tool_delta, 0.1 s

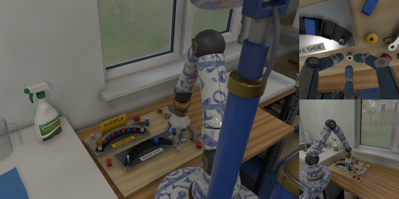R 138 827 925, -2 100 0, 99 2 -12, 24, tips 0 -22 146, 17 10 145, -16 9 145. Base. Camera 905, 1 55 83, 100 -1 0

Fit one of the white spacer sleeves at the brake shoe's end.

R500500501500500500509t500498501i504502502m495503502 B500500500
